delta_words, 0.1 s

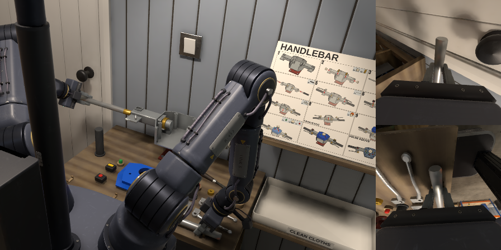R 110 832 802, -39 91 17, -40 -1 -91, 21. L -365 709 1372, 56 55 62, 23 -82 52, 21. Base. Camera 850, 4 50 86, 100 -9 0

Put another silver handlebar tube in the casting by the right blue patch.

R up 12 tipaway 0 close 21 L right 3 up 1 tipaway 0 close 21 B500500500
